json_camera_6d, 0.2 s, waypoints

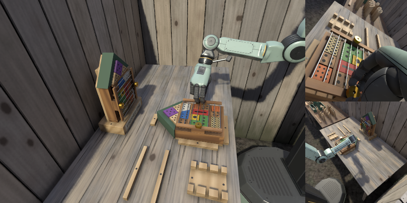R 247 -19 871, 11 80 59, -54 55 -64, 22, tips 19 35 149, 31 75 150, 8 76 150, -14 48 79. Base. Camera 637, -10 -80 -59
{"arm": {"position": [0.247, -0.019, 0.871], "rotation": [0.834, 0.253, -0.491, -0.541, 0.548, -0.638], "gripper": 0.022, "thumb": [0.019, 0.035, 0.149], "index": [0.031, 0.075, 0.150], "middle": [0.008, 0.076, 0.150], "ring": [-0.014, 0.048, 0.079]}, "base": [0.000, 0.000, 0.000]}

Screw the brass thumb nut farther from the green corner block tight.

{"arm": {"position": [0.247, -0.018, 0.871], "rotation": [0.839, 0.242, -0.487, -0.532, 0.553, -0.641], "gripper": 0.007, "thumb": [0.020, 0.036, 0.148], "index": [0.030, 0.073, 0.150], "middle": [0.008, 0.073, 0.150], "ring": [-0.014, 0.049, 0.079]}, "base": [0.000, 0.000, 0.000]}
